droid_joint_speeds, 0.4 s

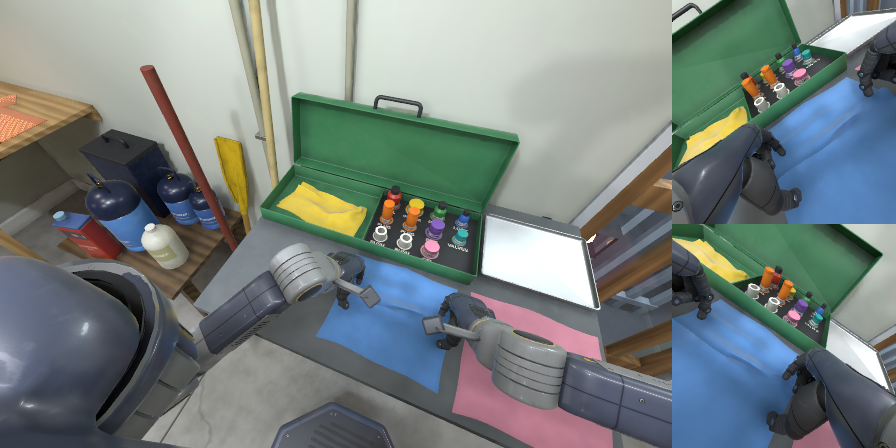R joints 49 76 -120 128 23 -67 96, 370 -95 24, -3 15 -99, 100 8 -2, 32, tips 15 14 124, 15 80 125, 6 43 74, -10 40 66, -21 39 59. L joints 81 22 -108 127 11 -84 35, 374 100 25, -5 -15 -99, -99 10 3, 33, tips 15 -14 124, 15 -79 125, 6 -44 74, -10 -40 66, -21 -39 60. Torso joints 611. Base. Head 22 50. Camera 104 28 588, 59 24 -77, 38 -93 0

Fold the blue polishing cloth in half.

[0.00, -0.03, -0.03, -0.02, -0.04, 0.01, 0.01, 0.66, 0.000, 0.000, 0.000, 0.000, 0.000, 0.000, 0.000, 0.000, 0.000, 0.000, 0.000, 0.000, 0.000, 0.000, 0.000, 0.02, 0.01, -0.05, -0.02, -0.01, 0.04, 0.02, 0.67, 0.000, 0.000, 0.000, 0.000, 0.000, 0.000, 0.000, 0.000, 0.000, 0.000, 0.000, 0.000, 0.000, 0.000, 0.000, 0.000, 0.000, 0.000, 0.000, 0.00, 0.00]
